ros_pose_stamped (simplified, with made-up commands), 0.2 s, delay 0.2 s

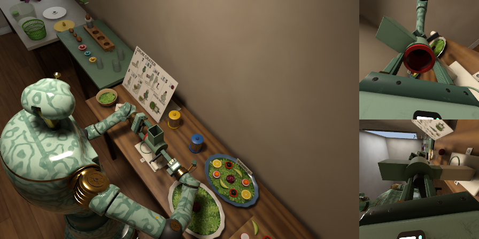R 424 -169 182, -1 100 -1, 27 0 -96, 27. L 426 -36 181, 2 -100 0, -43 -1 -90, 77. Base. Camera 72 -656 1275, 40 45 -80, 79 -61 5
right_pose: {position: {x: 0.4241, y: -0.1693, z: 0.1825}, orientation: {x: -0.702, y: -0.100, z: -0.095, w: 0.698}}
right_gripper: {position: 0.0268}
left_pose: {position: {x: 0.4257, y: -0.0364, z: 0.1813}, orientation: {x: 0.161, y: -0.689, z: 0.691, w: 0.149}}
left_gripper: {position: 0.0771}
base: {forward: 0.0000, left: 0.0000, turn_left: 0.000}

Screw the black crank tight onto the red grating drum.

right_pose: {position: {x: 0.4228, y: -0.1685, z: 0.1826}, orientation: {x: -0.703, y: 0.106, z: 0.113, w: 0.694}}
right_gripper: {position: 0.0135}
left_pose: {position: {x: 0.4255, y: -0.0379, z: 0.1818}, orientation: {x: 0.162, y: -0.688, z: 0.692, w: 0.149}}
left_gripper: {position: 0.0617}
base: {forward: -0.0002, left: -0.0003, turn_left: 0.000}
